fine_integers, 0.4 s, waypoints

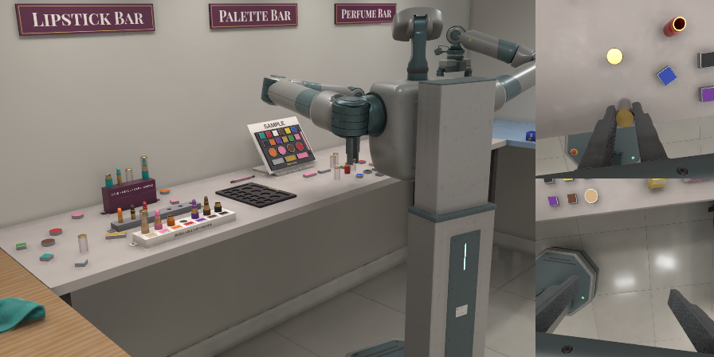R 381 -477 307, 0 0 -100, 0 -100 0, 128. L 499 -74 91, 1 0 -100, 26 -96 0, 24. Base. Camera -1314 1193 622, 87 -42 -26, -45 -89 -3
38117,-47700,30691,-31401,-1,36,12800,49936,-7403,9099,31129,4174,133,2382,0,0,0

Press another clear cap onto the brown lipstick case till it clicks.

38124,-47650,30731,-31415,0,13,12800,49407,2060,14950,31174,4166,370,0,2,-8,-3
